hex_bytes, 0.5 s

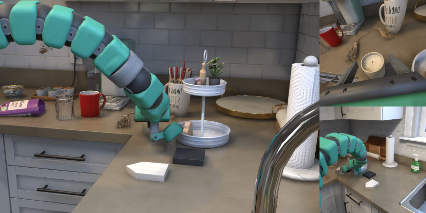R -28 371 1222, -9 45 89, 100 0 10, 88. Camera 424, 0 26 97, 100 -1 0

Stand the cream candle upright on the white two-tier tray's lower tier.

7FE7FC8098067FF8048F6
